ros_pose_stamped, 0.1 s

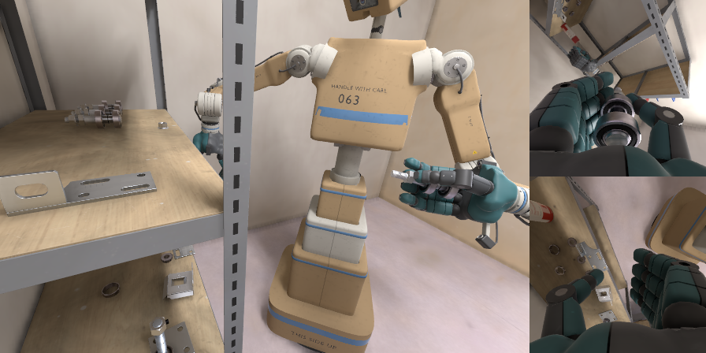R 302 -486 276, -7 -6 -100, -40 92 -3, 52, tips 0 -40 180, 43 38 183, 14 38 183, -14 38 183, -43 38 183. L 451 121 448, 11 -99 9, 81 14 57, 18, tips 0 26 178, 43 -18 184, 14 -18 184, -14 -18 184, -43 -18 184. Camera 1021 -76 648, -88 -25 -40, -30 95 7
right_pose: {position: {x: 0.3018, y: -0.4863, z: 0.2760}, orientation: {x: 0.205, y: -0.978, z: 0.023, w: 0.041}}
right_gripper: {position: 0.0520}
right_thumb: {thumb_x: 0.0000, thumb_y: -0.0401, thumb_z: 0.1804}
right_index: {index_x: 0.0427, index_y: 0.0377, index_z: 0.1832}
right_middle: {middle_x: 0.0142, middle_y: 0.0377, middle_z: 0.1832}
right_ring: {ring_x: -0.0142, ring_y: 0.0377, ring_z: 0.1832}
right_little: {little_x: -0.0427, little_y: 0.0377, little_z: 0.1832}
left_pose: {position: {x: 0.4512, y: 0.1212, z: 0.4483}, orientation: {x: 0.582, y: 0.343, z: -0.304, w: 0.672}}
left_gripper: {position: 0.0177}
left_thumb: {thumb_x: 0.0000, thumb_y: 0.0256, thumb_z: 0.1776}
left_index: {index_x: 0.0427, index_y: -0.0178, index_z: 0.1837}
left_middle: {middle_x: 0.0142, middle_y: -0.0179, middle_z: 0.1838}
left_ring: {ring_x: -0.0142, ring_y: -0.0179, ring_z: 0.1838}
left_little: {little_x: -0.0427, little_y: -0.0178, little_z: 0.1837}

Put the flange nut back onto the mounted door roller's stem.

right_pose: {position: {x: 0.2867, y: -0.4658, z: 0.3334}, orientation: {x: 0.184, y: -0.977, z: -0.063, w: 0.092}}
right_gripper: {position: 0.0525}
right_thumb: {thumb_x: 0.0000, thumb_y: -0.0403, thumb_z: 0.1804}
right_index: {index_x: 0.0427, index_y: 0.0378, index_z: 0.1836}
right_middle: {middle_x: 0.0142, middle_y: 0.0376, middle_z: 0.1832}
right_ring: {ring_x: -0.0142, ring_y: 0.0381, ring_z: 0.1831}
right_little: {little_x: -0.0427, little_y: 0.0376, little_z: 0.1832}
left_pose: {position: {x: 0.4513, y: 0.1211, z: 0.4492}, orientation: {x: 0.583, y: 0.344, z: -0.304, w: 0.670}}
left_gripper: {position: 0.0027}
left_thumb: {thumb_x: 0.0000, thumb_y: 0.0168, thumb_z: 0.1748}
left_index: {index_x: 0.0427, index_y: -0.0110, index_z: 0.1814}
left_middle: {middle_x: 0.0142, middle_y: -0.0126, middle_z: 0.1824}
left_ring: {ring_x: -0.0142, ring_y: -0.0126, ring_z: 0.1824}
left_little: {little_x: -0.0427, little_y: -0.0110, little_z: 0.1813}
